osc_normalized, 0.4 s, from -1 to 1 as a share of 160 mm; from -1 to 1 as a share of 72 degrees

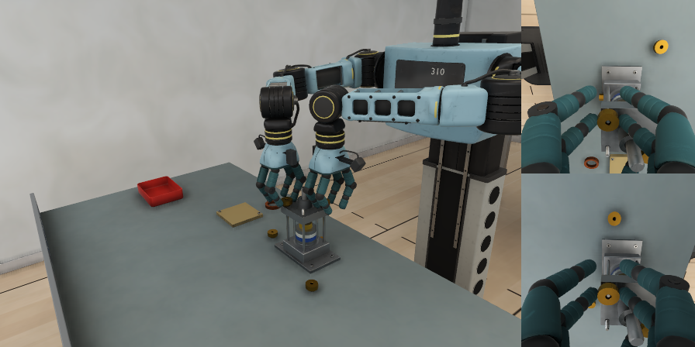R 553 -52 143, 0 1 -100, -100 -3 0, 24, tips 19 -20 131, 19 20 131, -19 20 131, -19 -19 131. L 492 45 143, 0 0 -100, 100 0 0, 24, tips 18 20 131, 19 -20 131, -19 -19 131, -19 20 131. Base. Camera 1025 622 530, -49 -79 -37, -83 55 -6

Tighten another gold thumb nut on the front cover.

[0.074, 0.056, 0.002, -0.002, -0.003, 0.692, 0.54, 0.000, 0.000, 0.000, 0.000, 0.000, 0.000, 0.000, 0.007, 0.002, 0.000, -0.008, 0.005, -0.076, -0.048, 0.003, 0.001, -0.001, 0.644, 0.54, 0.000, 0.000, 0.000, 0.000, 0.000, 0.000, 0.000, -0.006, -0.005, 0.000, 0.006, -0.001, 0.000, 0.000, 0.000]
